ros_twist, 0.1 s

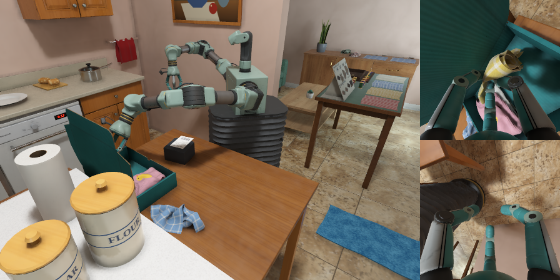R 428 -310 183, 0 18 -98, 0 -98 -18, 45, tips 0 -31 147, 26 16 147, -26 15 147. L 723 409 145, 51 48 -72, 33 -88 -36, 0, tips 0 4 146, 9 -10 148, -6 -3 147. Base. Camera 407 1347 710, -11 -86 -50, -99 14 -1

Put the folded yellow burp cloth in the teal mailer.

right_twist: {linear: {x: 0.000, y: 0.000, z: 0.000}, angular: {x: 0.00, y: 0.00, z: 0.00}}
right_gripper: {position: 0.045}
right_thumb: {thumb_x: 0.000, thumb_y: 0.000, thumb_z: 0.000}
right_index: {index_x: 0.000, index_y: 0.000, index_z: 0.000}
right_middle: {middle_x: 0.000, middle_y: 0.000, middle_z: 0.000}
left_twist: {linear: {x: 0.029, y: 0.051, z: -0.025}, angular: {x: 0.19, y: -0.26, z: -0.01}}
left_gripper: {position: 0.046}
left_thumb: {thumb_x: 0.000, thumb_y: 0.000, thumb_z: 0.000}
left_index: {index_x: 0.000, index_y: 0.000, index_z: 0.000}
left_middle: {middle_x: 0.000, middle_y: 0.000, middle_z: 0.000}
cmd_vel: {linear: {x: 0.000, y: 0.000}, angular: {z: 0.00}}
